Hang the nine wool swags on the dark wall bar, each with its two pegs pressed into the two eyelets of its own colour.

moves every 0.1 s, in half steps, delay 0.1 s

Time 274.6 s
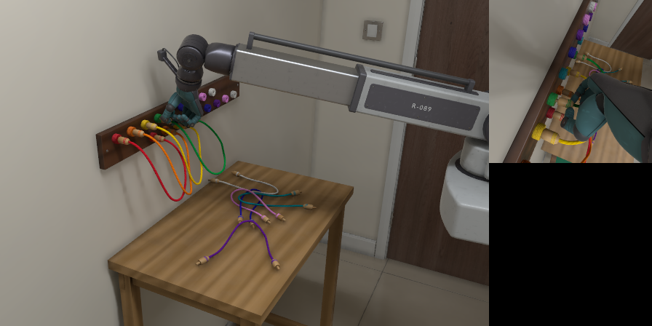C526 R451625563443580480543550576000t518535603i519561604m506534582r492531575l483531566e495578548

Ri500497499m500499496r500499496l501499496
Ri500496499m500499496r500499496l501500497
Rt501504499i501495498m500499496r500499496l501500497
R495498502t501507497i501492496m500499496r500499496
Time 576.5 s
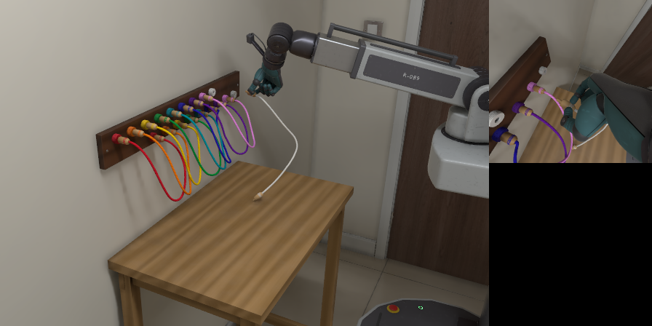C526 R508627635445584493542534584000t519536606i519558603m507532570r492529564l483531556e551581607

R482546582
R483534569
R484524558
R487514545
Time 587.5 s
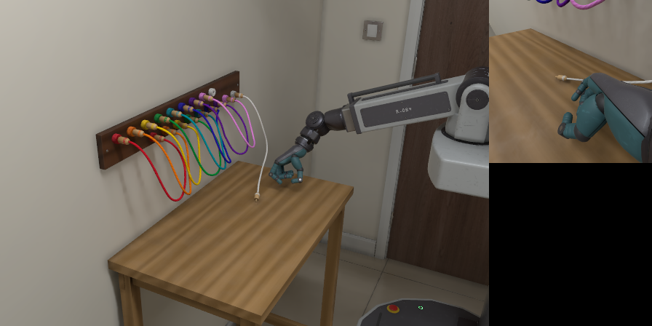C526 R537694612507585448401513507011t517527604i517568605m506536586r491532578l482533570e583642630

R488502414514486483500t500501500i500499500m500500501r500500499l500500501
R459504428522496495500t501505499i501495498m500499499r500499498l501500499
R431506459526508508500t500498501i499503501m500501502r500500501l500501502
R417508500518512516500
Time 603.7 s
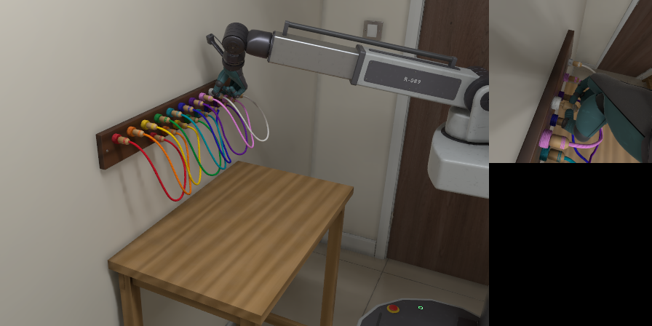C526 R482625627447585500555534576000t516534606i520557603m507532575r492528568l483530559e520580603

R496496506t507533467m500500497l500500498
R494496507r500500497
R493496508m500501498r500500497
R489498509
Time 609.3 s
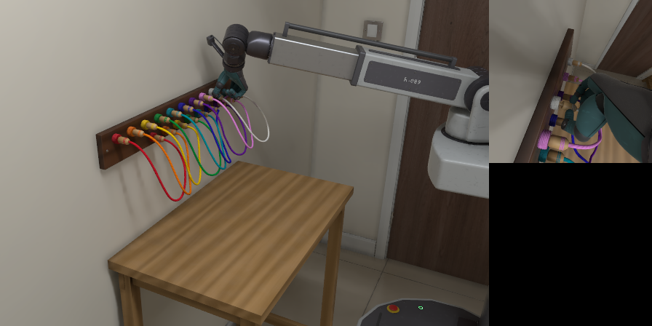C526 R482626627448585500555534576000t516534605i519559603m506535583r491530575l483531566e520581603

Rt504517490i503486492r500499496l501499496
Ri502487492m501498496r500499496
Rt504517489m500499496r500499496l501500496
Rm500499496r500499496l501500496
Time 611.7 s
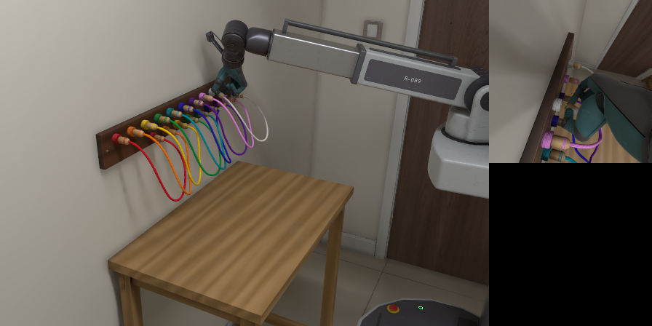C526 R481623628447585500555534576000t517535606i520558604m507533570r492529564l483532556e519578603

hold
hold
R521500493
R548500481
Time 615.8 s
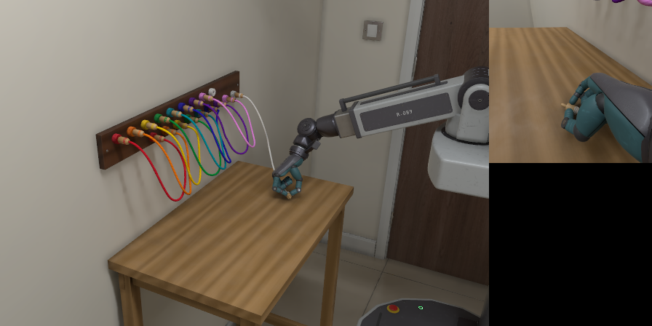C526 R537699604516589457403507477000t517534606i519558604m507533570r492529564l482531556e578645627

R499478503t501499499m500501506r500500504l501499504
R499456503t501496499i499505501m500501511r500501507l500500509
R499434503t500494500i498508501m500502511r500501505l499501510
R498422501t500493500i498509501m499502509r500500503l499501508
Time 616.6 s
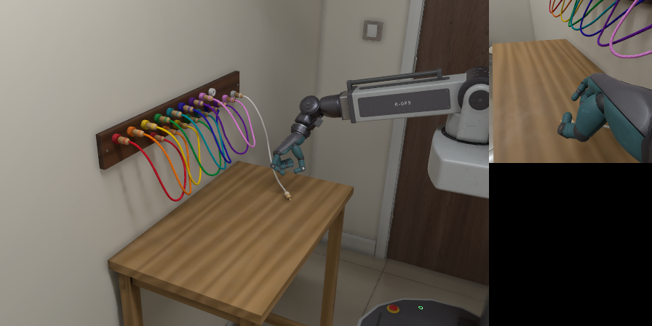C526 R538680604516589457403507477011t518526605i517569605m506535584r491530573l482532567e579630626

Rr500501503
R500502504l500500502
R500510520501498497500r500500502l501500501
R500520535502496495500l501500501
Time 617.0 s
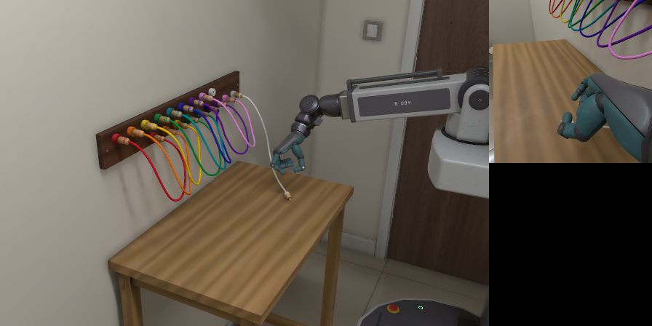C526 R537680604516589457403507477012t517526604i517570605m506536586r492531577l481532569e579630627

R500536548504490489500l501500501
R501548550505486487500
R501552537506486489500l500500501
R503548521505490491500
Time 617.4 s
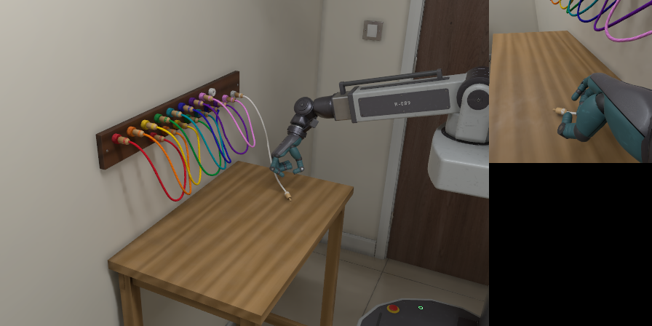C526 R538686613525589461405513471012t517526604i517570605m506536586r492531578l482532570e574634634

R504530509
hold
hold
hold
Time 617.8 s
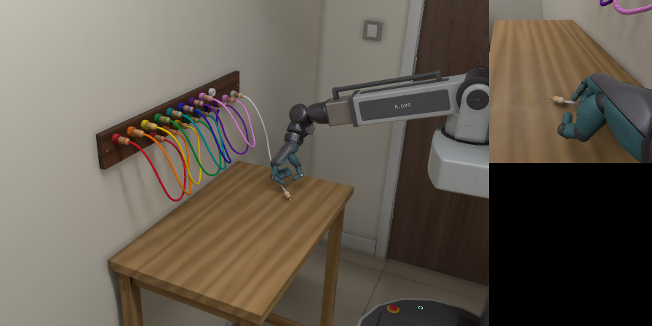C526 R539693616530588464407518467012t517526604i517570605m506536586r492531578l482532570e571639636

R493508484505498502500t500501500
R487518466508494503500t500505498i501495498m500500499r500500498l501500499
R487530462511492504500t500502500i500499500m500501501r500500499l501500500
R491538469509492505500t500503499i500497499m500501500
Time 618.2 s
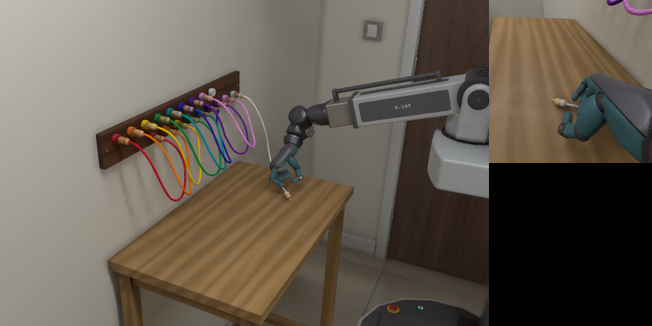C526 R538695612529590467408518466010t517527604i517569605m506536586r492531578l482532570e570640632

R494538483t501507498i501493497m500499497r500499496l501500498
R498530495t500501500i500498500m500500501r499500500l500500501
R498518501t500502501i500497501
R498510501i500497501m500501502
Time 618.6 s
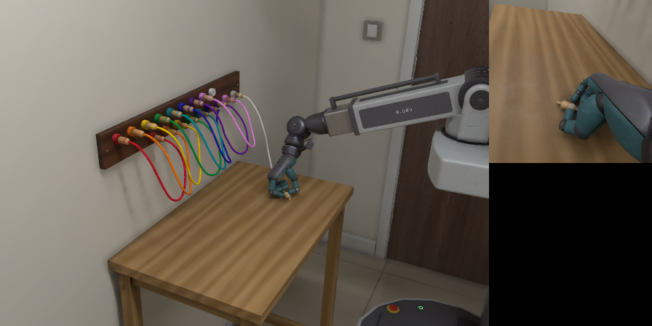C526 R536702608529592472409517463002t518533602i518563603m506535585r492531576l482532569e569645628

Rt500502501
R501506502t500501500
Rt501506497i501496499m500499498r501499498l501500499
R501506502t501511494i502491496m500498496r501499496l501499497
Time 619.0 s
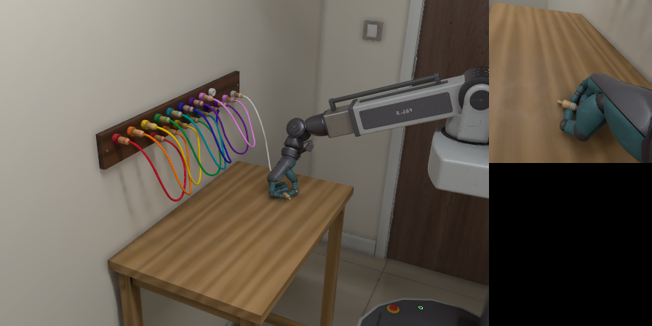C526 R536703608528592471408517464001t517532604i519560603m506536587r491531578l482532570e569646628

Rt501515492i502488494m500498496l502499496
R501504502i502488494m500498496r500499496l502499496
Rt501515492m500498496r500499496l502500496
Rm500499496r500499496l501500496
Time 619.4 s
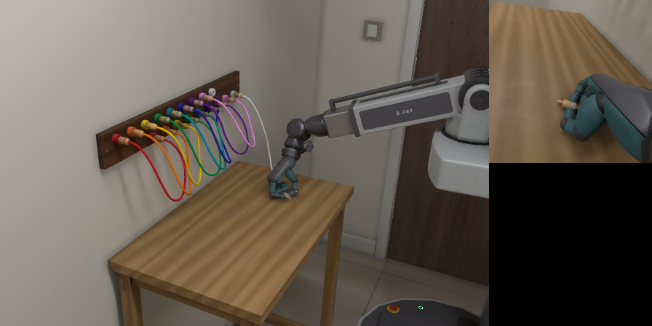C526 R536703608528592471408517464000t518534604i519558602m507534582r492530574l483531566e569646628

Rm500499496r500499496l501499496
Rm500499496r500499496l501499496
R501500502t502518489i503485491m500499496r500499496
R509482496t503526481i505478483m500499496r500499496l500501498
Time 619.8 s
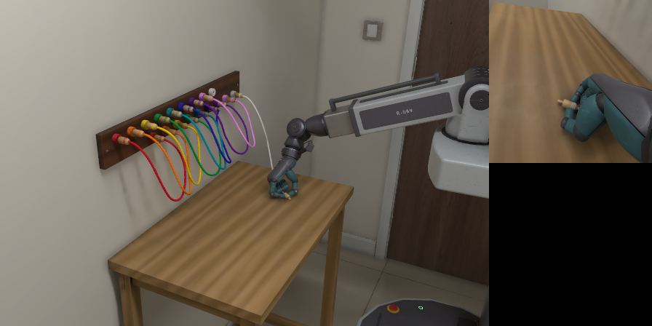C526 R536703608528592471408517464000t518535604i519559602m507533577r492529570l484530561e569646628

R520460491t504529477i506476479m500500496r500499496
R524442489498508496500t504526481i505478483m500500496r500500496l500501499
R522438490499518492500t504522485i504481487m500499496r500500496l500500497
R512446492494532483500t503518488i503485490m500499496r500500496
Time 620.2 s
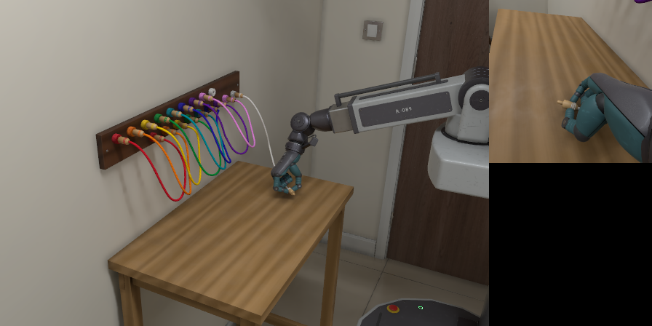C526 R539696606528591471408518465000t516535605i519558602m507532572r492528566l483531558e573640626

R503456497493542475500t504520487i504483489m500500498l500500498
R498460501495548469500t504523484i504480486l500501500
R495456502499552468500t504525481i505478483m500501500r499501499
R491452504504556465500t505527478i506476480l501500501
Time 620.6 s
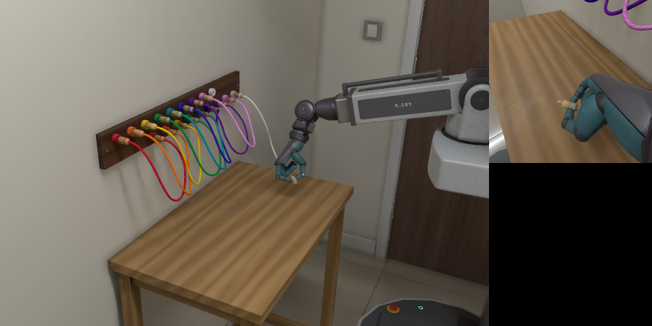C526 R541686604533585459406532491000t517535605i519559603m507532569r492528563l483531555e575630623

R486448504509560465500t505530475i506475477
R484446503515564469500l501500501
R482444504520566476500
R478442505523570483500
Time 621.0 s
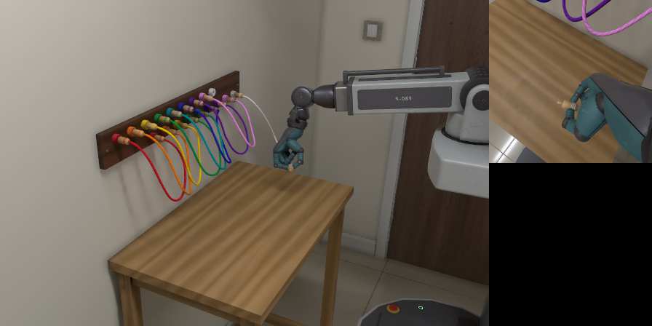C526 R539675604533580450421552532000t515536605i519558603m507532569r492529564l483531556e571619618

R475440507524572489500
R471438509523572498500
R467438510523570507500
R464436512521566517500
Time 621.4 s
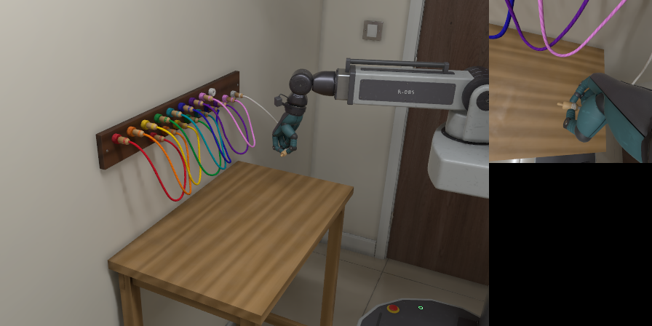C526 R533662606513586451453549574000t514536605i519558603m507532569r492529564l483531556e568606608

R459436512517562523500
R454436514512558527500
R448436517509554529500
R440434522503552527500
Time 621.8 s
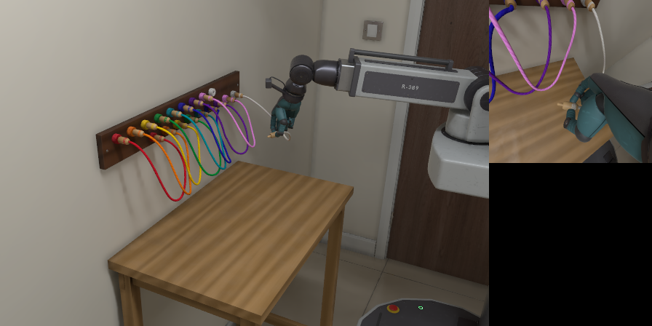C526 R524648608480591464486533593000t514536605i519558603m507532569r492529564l483531556e567597599

R433434526501550526500
R425438529499548518500
R422442531499546507500
R421452533499542503500
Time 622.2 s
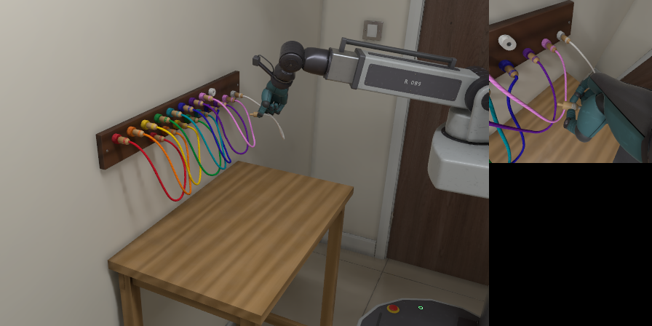C526 R510634613454586478515532594000t514536605i519558603m507532569r492529564l483531556e557589597

R423464534499536503500
R433478532499526503500
R445486529498518501500
R458492523498510501500
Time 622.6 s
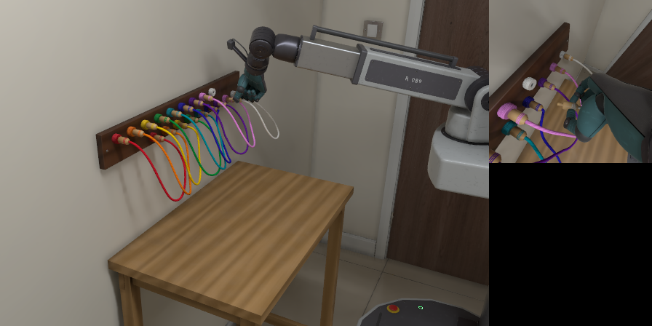C526 R493626621449585491540533586000t514536605i519558603m507532569r492529564l483531556e533581600

R471496518
R484498509t508528476i506476479
R495500504t507524480i505479483r500500498l500500499
Rt507521484i504482487m500499499r500499497
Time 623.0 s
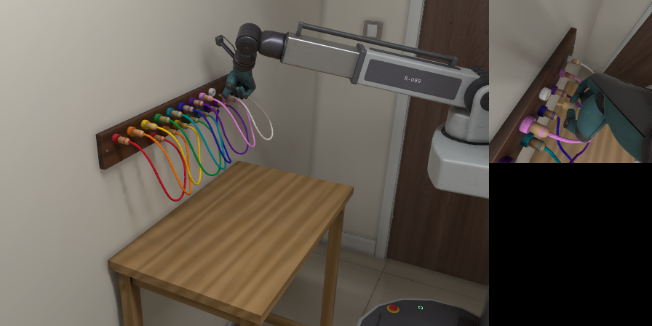C526 R487625623448585492542534584000t514536605i519558603m507532569r492529564l483531556e529580601

Rt505516488i503485491
Rt504515489i503486492r500500499
Rm500501501l501500501
hold
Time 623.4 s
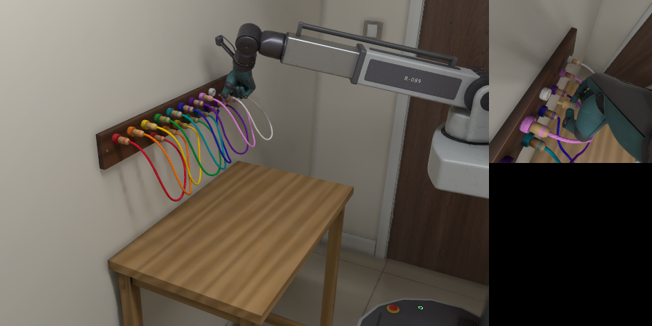C526 R487625623448585492542534584000t516536605i519559604m507531568r492528562l483531555e529580601

R499500503
R494498507500508500500
R489498509501516502500
R485498511501522502500
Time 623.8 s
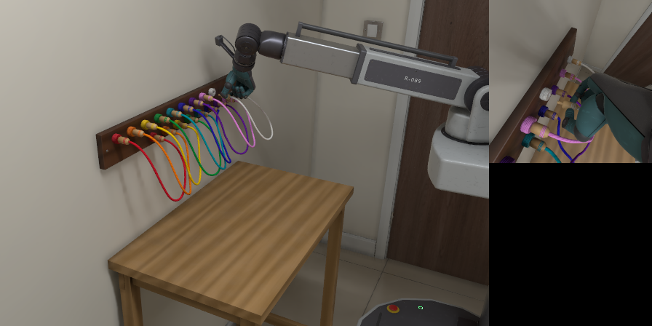C526 R487625624448585493544534583000t516535605i519559604m507532569r492528562l483531555e528580601

R485500511501520502500
R487500510500512500500t502515491i504485490r500501500l501500502
R489500509
R491498509
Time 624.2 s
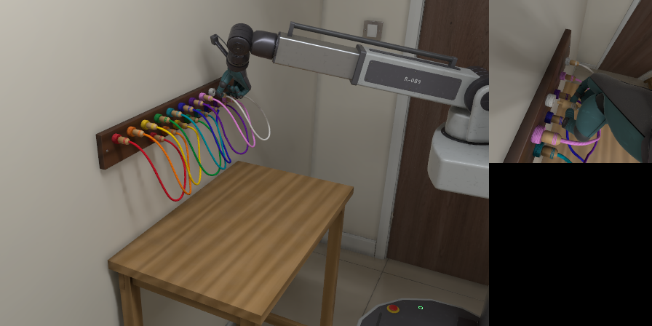C526 R484625626447585500554534577000t516535605i519559604m507532569r492528563l483531555e523580601

R490500507
R492500506
R494500505
Rt503518488i504482487
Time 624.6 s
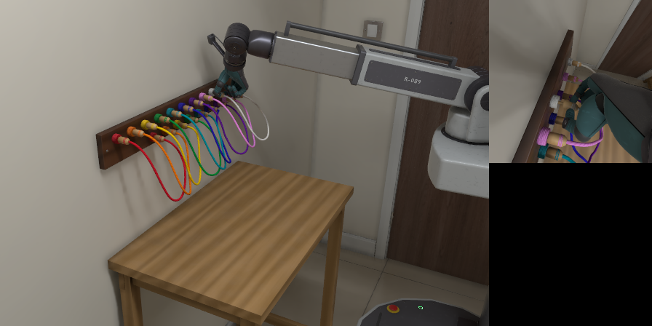C526 R482625627447585500554534577000t515535605i519559604m507532569r493529564l483531556e521580602

R495500504t504521486i505480484
Rt504524484i505478482
Rt505526481i506477480
R495502504t507531475i507474474
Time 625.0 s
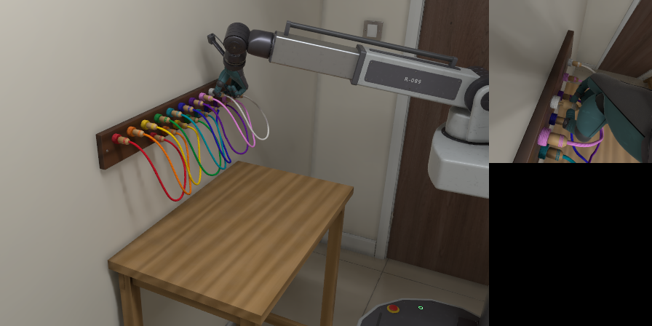C526 R482624627447585500554534577000t514535605i519558603m507532569r493529564l483531556e521580602

R493504503t508531473i507473473
R489506505497502499500
R492502506i507474475
R493498508500500500500
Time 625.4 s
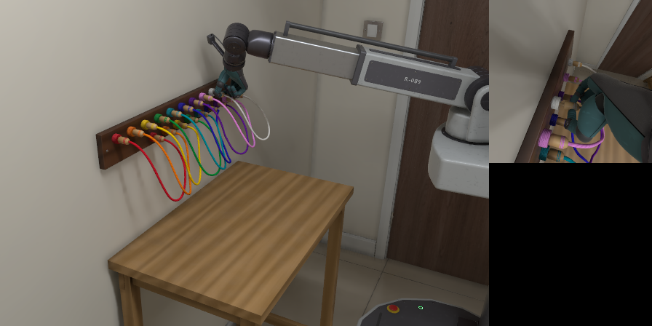C526 R482625627447585500555534576000t512537604i520558601m507532569r493529564l483531556e520580603

R491496504
R489496500t511530472i506473477
R488500499
R490504498
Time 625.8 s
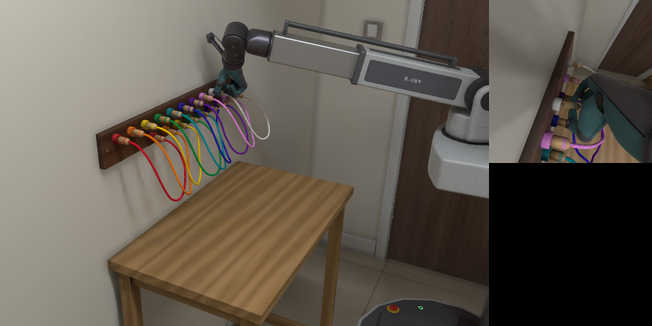C526 R481624628447585500555534576000t511538604i519559601m507532570r493529564l483531556e519579603

R489504500
R490502502
hold
R490502502
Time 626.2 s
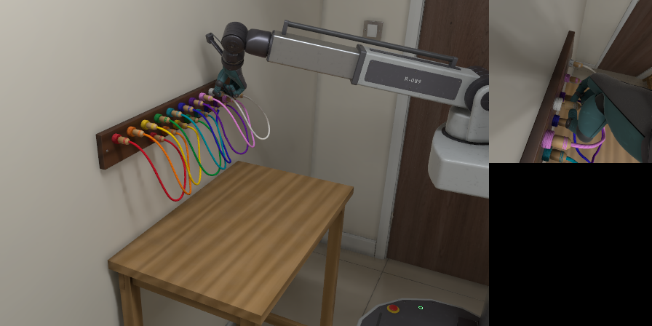C526 R481624628447585500555534576000t511538603i520559601m507532570r493529564l483531556e519579603

hold
hold
R491502500500504500500
R490502498500512500500
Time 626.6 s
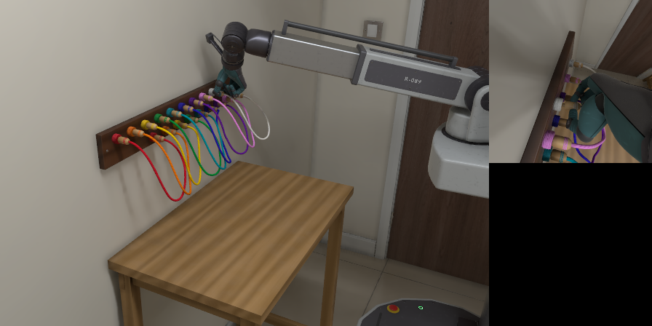C526 R481624628447585500555534576000t510538603i520559601m507532570r493529564l483531556e519579603

R488502499499516498500
R488502499499516498500
R488502499500514500500
R488504499500512500500
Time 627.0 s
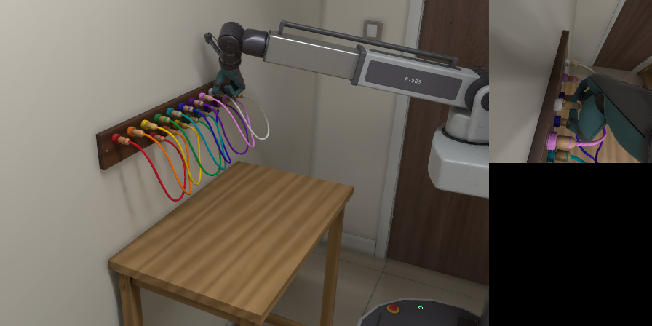C526 R480624628447585506563534570000t510538603i520559601m507532570r493529564l483531556e516579602

R491502500499508498500
R489502500500504500500
R488502503500502500500
R488502503500502500500t513529474
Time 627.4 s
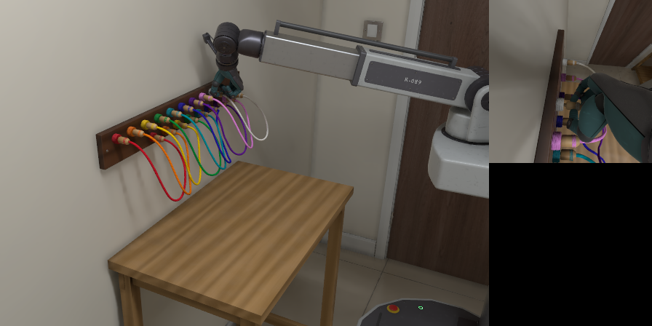C526 R480625628447585510568535565000t509538603i520559601m507532570r493529564l483531556e513580601

hold
hold
hold
hold
R493502503
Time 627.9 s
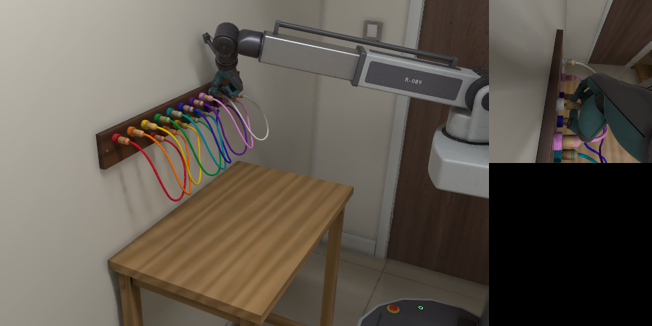C526 R479624628447584510568535564000t509539603i520559601m507532570r493529564l483531556e513580601

hold
hold
R499500503500500500500
hold
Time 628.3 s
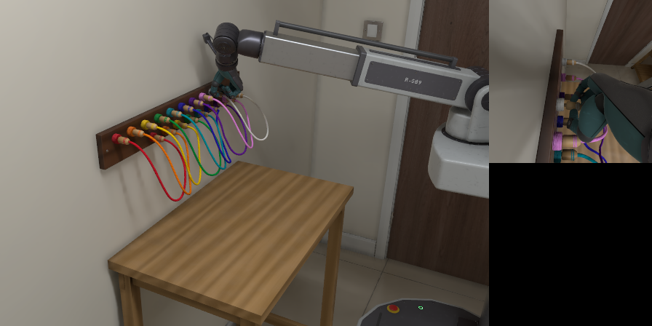C526 R480625628447584510568535564000t510538603i520559601m507532570r493529564l483531556e513580601

hold
hold
R499500503500500500500
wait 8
Rt512528477i505475480m500500501r499500500l500500502
Rt509515488i502485492m500501507r499500503l501499504
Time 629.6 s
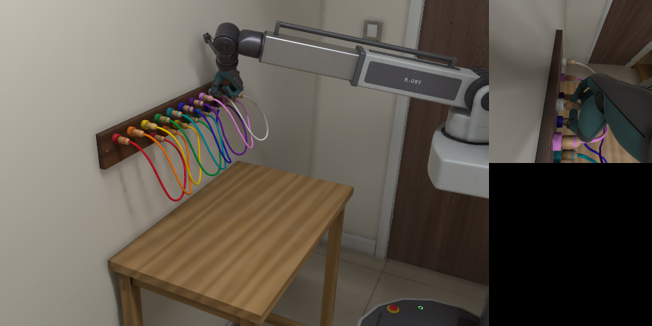C526 R480624628447584510568535564000t510538603i520559601m507532570r492529564l483531556e514579601

Rt507499499i499502502m500502512r499501510l500500509
Rt507489500i498511504m500502513l500501509
Rt508487500i498511503m499503511
Rt505487500i498510502r500501503
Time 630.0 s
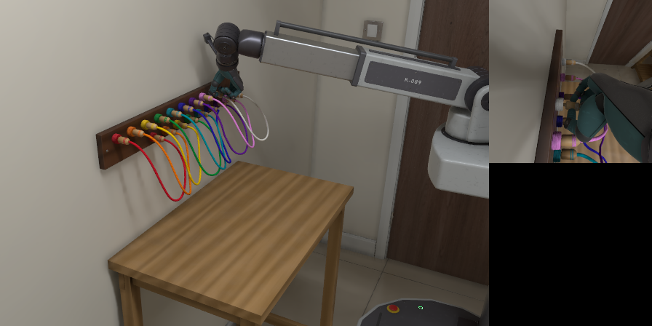C526 R480624627447584510568535564000t514535604i519563604m507534581r492529572l483531564e514579601

Rt501496500i499503501r500501503l500501502
Rt499500500i499499500r500501503l500501502
Rt499502500i500498500m500501501l500501505
hold
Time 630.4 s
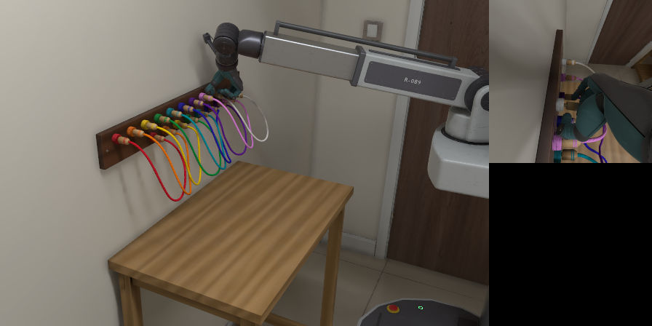C526 R480625628447584510568535564013t518525604i517570606m506536586r492531577l482532567e514579601

Rt500501500l500500502
Rl500500501
hold
hold
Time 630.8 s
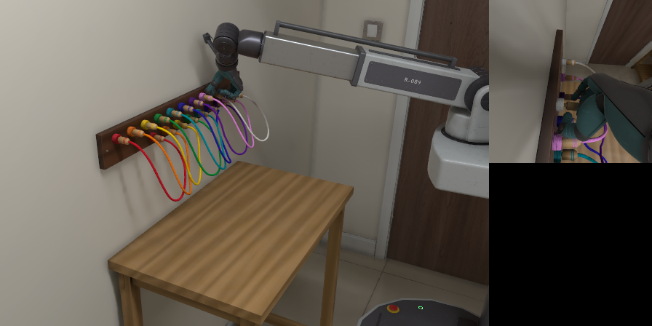C526 R480625628447584510568535564012t518526604i517570606m506536587r492531578l482532570e514579601

hold
hold
hold
R497498503499494498500
R497498503500486496500
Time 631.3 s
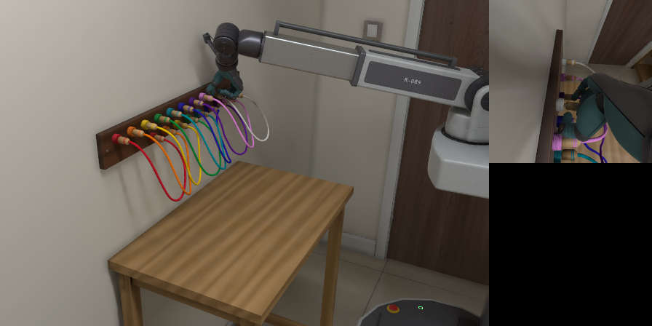C526 R480625628447584510568535564012t518526604i517570606m506536587r492531578l482532570e514579601

R499498503501478497500
R503500503501472497500
R508502503501468497500
R509504505503468497500
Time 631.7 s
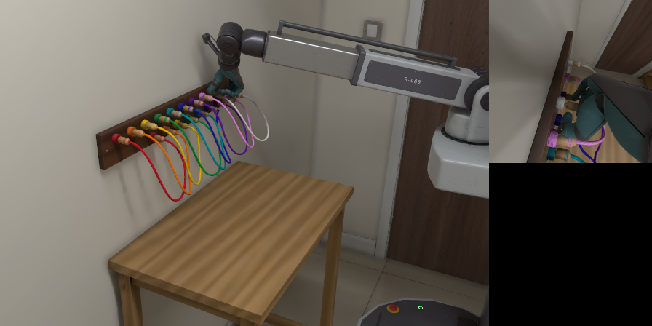C526 R480624627448586502557533575012t518526604i517570606m506537587r492531578l482532570e516579602

R508506503503472497500
R505508502501478497500
R503504503500488500500
hold
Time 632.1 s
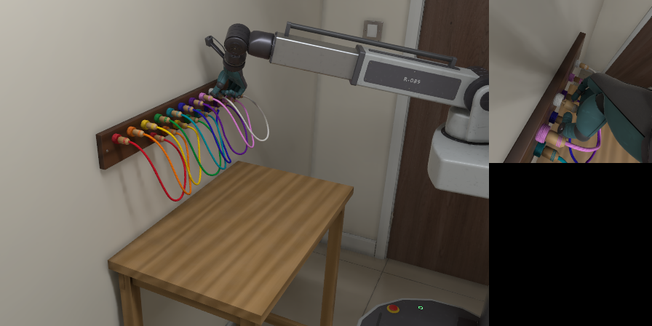C526 R481626627450587494542530585012t518526604i517570606m506537587r492531578l482532570e522581603

hold
R499500503
hold
R500500500
R502498499
R502498499
hold
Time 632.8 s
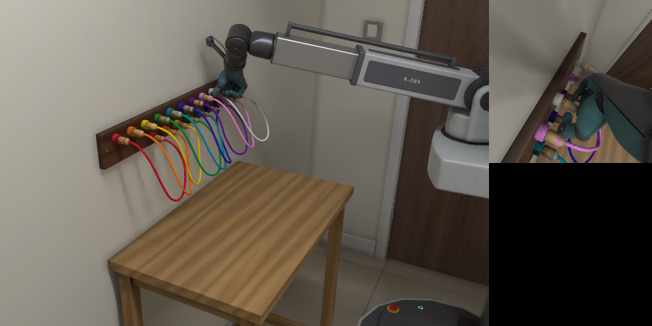C526 R481625627450586494542531585012t518526604i517570606m506537587r492531578l482532570e522580603

R501500502
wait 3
R499502503t500501500i500498500
Rt500505500i501495499
hold
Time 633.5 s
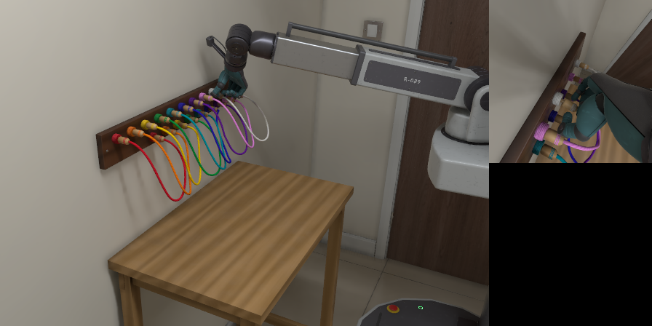C526 R481626627450586494542531585012t517526604i517569606m506537587r492531578l482532570e522581603

Ri500495499
R502500504i500495500
Rt500501500i500495500
Rt500502500i501495499
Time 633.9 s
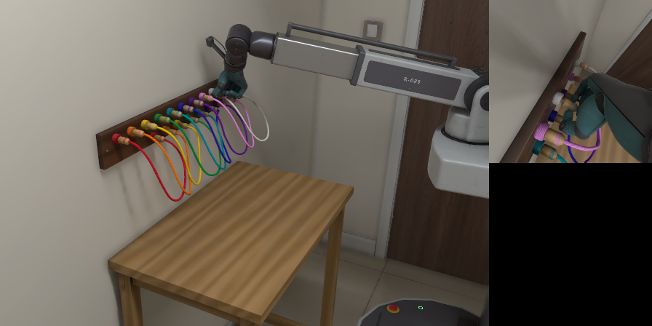C526 R481626627450586494542531585004t518531604i518563605m506537587r492531578l482532570e522581603

Rt500503500i501495499
Rt500501499i500499499
Rt501504497i501495496m500499498r500500498l500500499
Rt501510494i502490493m500498496r500499496l501499497
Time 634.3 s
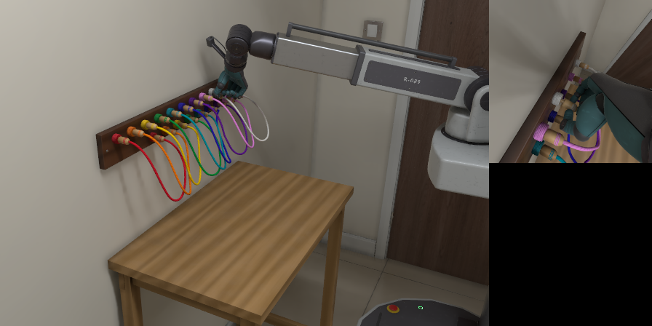C526 R482626627450586494542531585001t518533604i519560604m506537587r492531578l482532570e522581603

Rt501513493i503486491m500498496l501499496
Ri503487492m500498496r500499496l502499496
Rt501513494i503486492m500498496r500499496l502500496
Rm500498496r500499496l501500496
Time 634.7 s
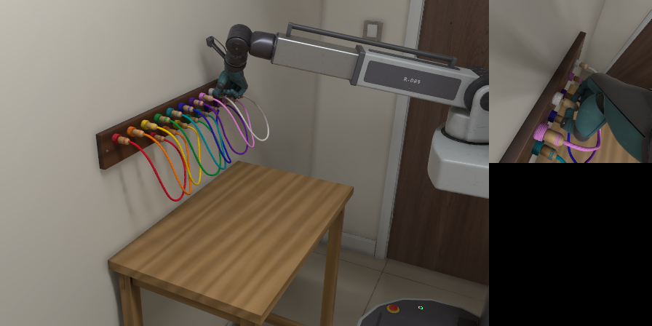C526 R482626627450586494542531585000t518535603i519559603m506534582r492530574l483531565e522581603

Rm501499496r500499496l501499496
Rm501499496r500499496l500499496
Rm500499496r500499496l500500497
Ri503485490m500499496r500499496l500500498
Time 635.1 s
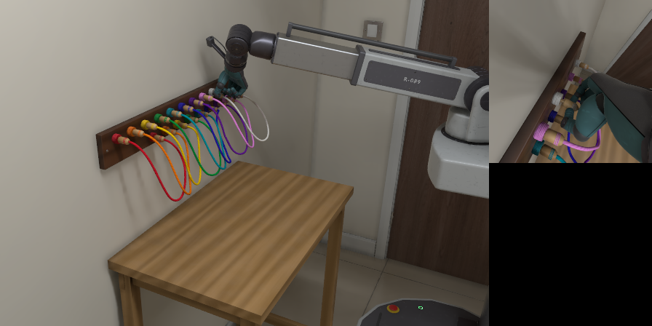C526 R482626627450586494542531585000t518535604i519559604m507533577r492529569l484530559e522581603

Rt501509495i502489493
Rt500503498i500496498m500500501r500500501l500500501
Rt500499500i500501500m500501503
Rr500501502
Rt500499500
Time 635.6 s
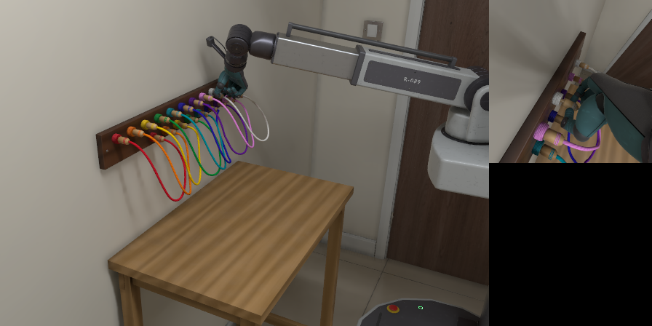C526 R482626627450586494542531585000t517535604i518561605m507532576r492528569l483530559e522581603

Rt500499500i500500499
Rt500496501i499502500
Rt499492500i499507501m500501503r500500502l500500504
Rt500491501i499509501m500501505r499501505l499501507
Rt500496499i499506500m499502507r500501503l499500504
